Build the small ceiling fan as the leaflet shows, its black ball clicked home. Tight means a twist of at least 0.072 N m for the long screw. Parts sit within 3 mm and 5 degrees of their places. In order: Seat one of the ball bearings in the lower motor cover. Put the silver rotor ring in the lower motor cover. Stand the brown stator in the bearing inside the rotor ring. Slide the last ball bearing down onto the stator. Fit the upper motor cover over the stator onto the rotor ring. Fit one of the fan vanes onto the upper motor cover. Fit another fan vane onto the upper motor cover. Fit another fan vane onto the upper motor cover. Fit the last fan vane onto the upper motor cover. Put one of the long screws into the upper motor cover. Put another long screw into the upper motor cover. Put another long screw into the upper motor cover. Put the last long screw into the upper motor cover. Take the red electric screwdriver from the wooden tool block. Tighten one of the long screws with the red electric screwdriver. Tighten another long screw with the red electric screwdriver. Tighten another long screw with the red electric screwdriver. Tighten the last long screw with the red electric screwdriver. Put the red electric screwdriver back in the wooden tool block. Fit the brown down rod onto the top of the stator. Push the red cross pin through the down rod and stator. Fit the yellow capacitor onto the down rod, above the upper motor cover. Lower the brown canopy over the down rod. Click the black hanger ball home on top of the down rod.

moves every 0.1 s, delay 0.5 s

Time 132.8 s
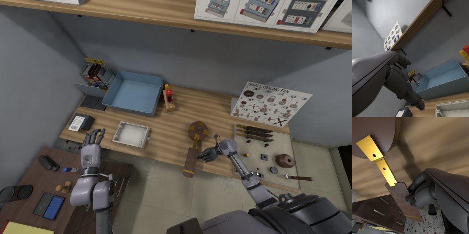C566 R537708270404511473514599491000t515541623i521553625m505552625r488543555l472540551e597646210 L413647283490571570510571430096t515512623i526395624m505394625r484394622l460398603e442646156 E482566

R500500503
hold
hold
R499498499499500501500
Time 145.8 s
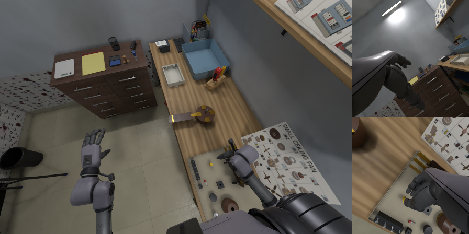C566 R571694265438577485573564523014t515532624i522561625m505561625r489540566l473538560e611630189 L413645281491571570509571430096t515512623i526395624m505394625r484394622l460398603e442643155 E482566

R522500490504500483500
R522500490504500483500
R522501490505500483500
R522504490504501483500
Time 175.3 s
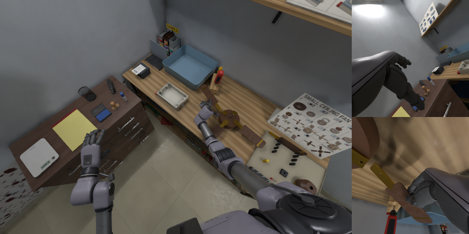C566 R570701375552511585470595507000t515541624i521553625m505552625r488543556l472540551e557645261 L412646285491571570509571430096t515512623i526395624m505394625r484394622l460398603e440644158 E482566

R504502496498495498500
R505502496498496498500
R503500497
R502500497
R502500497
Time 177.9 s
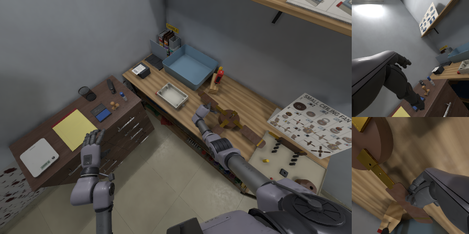C566 R572711374551521584491598480000t515541624i521553625m505552625r488543556l472540551e552638271 L412646285491571570509571430096t515512623i526395624m505394625r484394622l460398603e440644158 E482566

R508501492499501500500
R508501492
R507500493500500499500
R507500492500500499500
R505500494
R504500496
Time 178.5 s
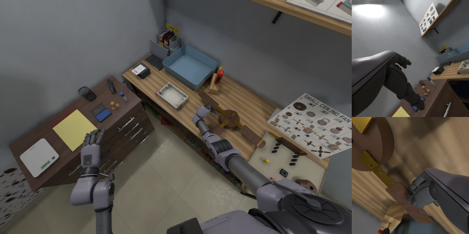C566 R573711372551522583491598480000t515541624i521553625m505552625r488543556l472540551e553640269 L412646285491571570509571430096t515512623i526395624m505394625r484394622l460398603e440644158 E482566

hold
hold
hold
hold
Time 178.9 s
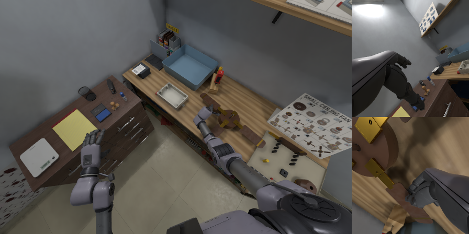C566 R576711369551522583492597479000t515541624i521553625m505552625r488543556l472540551e556642265 L412646285491571570509571430096t515512623i526395624m505394625r484394622l460398603e440644158 E482566

hold
R501500499
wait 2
R502500500t504528486i498480490m500486491
Rt501511496i499492497m500494497
Rt500499500i500501500m500501500
hold
Ri500501500m500501500
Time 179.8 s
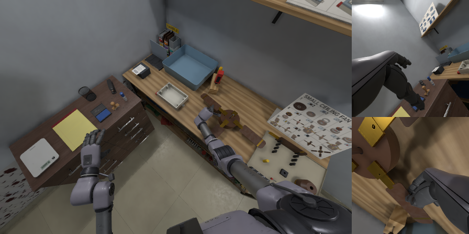C566 R577711368551522583492598480000t515541624i521553625m505552625r488543556l472540551e556643264 L412646285491571570509571430096t515512623i526395624m505394625r484394622l460398603e440644158 E482566

Rt501500500
Rt500498500i500502500m500502500
Rt500493500i501507499m500508499r500499502l500499502
R500500500t500493500i501508499m500509499r500499505l501498505
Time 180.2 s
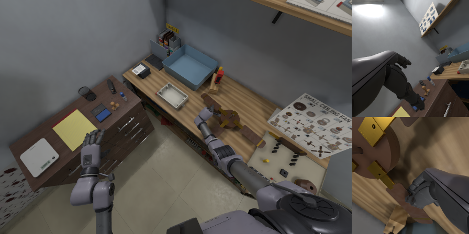C566 R577711368551522583492598480000t515539624i521554626m505553625r488543556l472540551e557643264 L412646285491571570509571430096t515512623i526395624m505394625r484394622l460398603e440644158 E482566

Rt500496500r500499505l501497506
Ri500502500m500502500r500499505l500499505
Ri500499500m500499500r500499505l500500504
Rr500499505
hold
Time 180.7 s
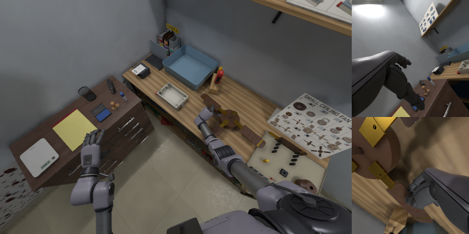C566 R577711368551522583492598479006t515537624i521557626m505557625r488542556l472540551e557643264 L412646285491571570509571430096t515512623i526395624m505394625r484394622l460398603e440644158 E482566

hold
Ri500500501m500500501
R499500499i500501501
R492499493t500502500
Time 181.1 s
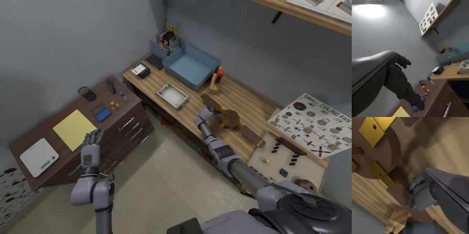C566 R577711368551522583492598480015t515532624i522563625m505563625r489541563l473538558e557643264 L412646285491571570509571430096t515512623i526395624m505394625r484394622l460398603e440644158 E482566

R484495487t500501500i500499500m500499500
R477483488499500497500
R476469494499500494500t500499500
R478458502499501493500
R484453507499501493500
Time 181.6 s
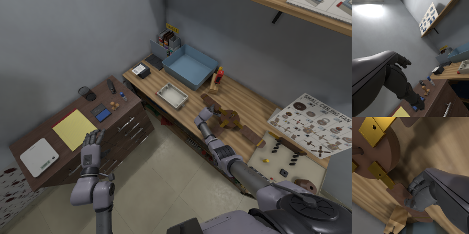C566 R577711368551522583492598480015t515532624i522562626m505562626r489540566l473538559e556643264 L412646285491571570509571430096t515512623i526395624m505394625r484394622l460398603e440644158 E482566

R497452515500501497500
R512454519501502501500
R525464514505505505500
R532477504508509508500
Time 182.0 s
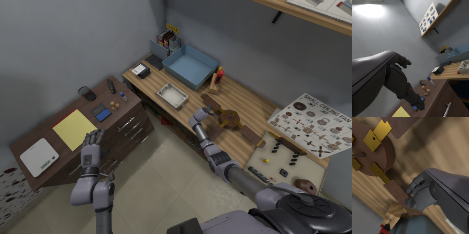C566 R567702364552520583497597478013t515533624i522561626m505561625r489540566l473538559e552646257 L412646285491571570509571430096t515512623i526395624m505394625r484394622l460398603e440644158 E482566

R533490494510512508500
R530496489511514507500
R528500487511515507500
R528502486510514507500
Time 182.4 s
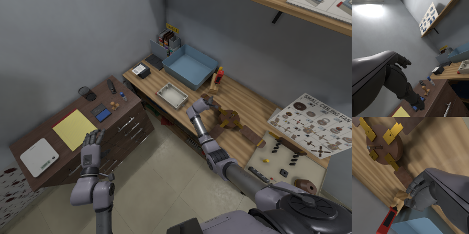C566 R568682370555519582498598479014t515533624i522561626m505561625r489540566l473538559e550645260 L412646285491571570509571430096t515512623i526395624m505394625r484394622l460398603e440644158 E482566

R528502485510514507500
R527502485510514506500
R526502486511514506500
R527502486511514506500
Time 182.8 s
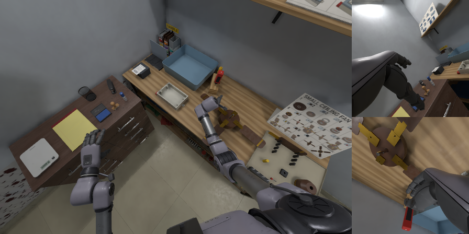C566 R582677366567514573484599495014t515533624i522561626m505561625r489540566l473538559e559646258 L412646285491571570509571430096t515512623i526395624m505394625r484394622l460398603e440644158 E482566

R528501485510514507500
R528501486510513507500
R527502486510513506500
R528502486510514506500
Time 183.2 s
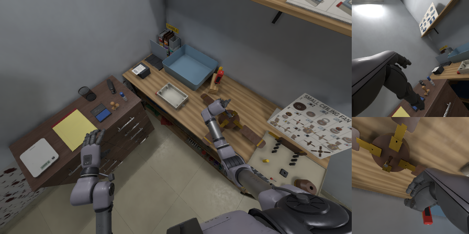C566 R595678359580511559476596515014t515533624i522561626m505561625r489540566l473538559e567648253 L412646285491571570509571430096t515512623i526395624m505394625r484394622l460398603e440644158 E482566

R528501486510514507500
R528501486510514507500
R528501486510514506500
R529501486511514506500
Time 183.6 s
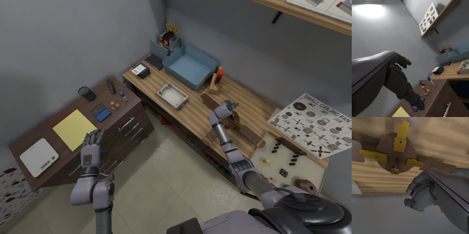C566 R607679352589512543471589535014t515533624i522561626m505561625r489540566l473538559e576648248 L412646285491571570509571430096t515512623i526395624m505394625r484394622l460398603e440644158 E482566

R529501485511514507500
R527501486510513507500
R517501491506509504500
R506500497
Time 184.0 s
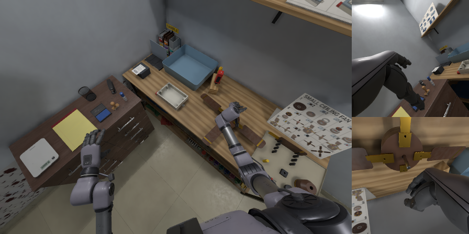C566 R619680345595515526472579554014t515533624i522561626m505561625r489540566l473538559e586647244 L412646285491571570509571430096t515512623i526395624m505394625r484394622l460398603e440644158 E482566

hold
hold
hold
hold
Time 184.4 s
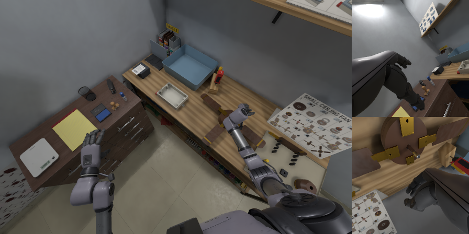C566 R631680339597522510478568570014t515533624i522561626m505561625r489540566l473538559e596644241 L412646285491571570509571430096t515512623i526395624m505394625r484394622l460398603e440644158 E482566

hold
R499500500
hold
hold
hold
